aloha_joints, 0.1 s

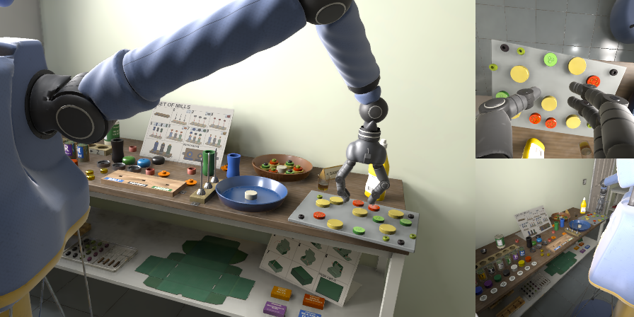R joints 18 122 -50 97 -57 27 8, 357 -933 103, 1 1 -100, 20 98 1, 51, tips 0 -37 177, 15 36 178, -15 36 178. Torso joints 549. Base. Camera -792 -680 577, 94 10 -32, 12 -99 5
[0.307, 2.127, -0.876, 1.693, -0.988, 0.468, 0.141, 0.33, 0.000, -0.037, 0.177, 0.015, 0.036, 0.178, -0.015, 0.036, 0.178, 0.549, 0.000, 0.000, 0.000]

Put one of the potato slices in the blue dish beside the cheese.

[0.288, 2.115, -0.918, 1.591, -0.969, 0.503, 0.059, 0.33, 0.000, -0.037, 0.177, 0.015, 0.035, 0.178, -0.015, 0.036, 0.178, 0.549, 0.000, 0.000, 0.000]
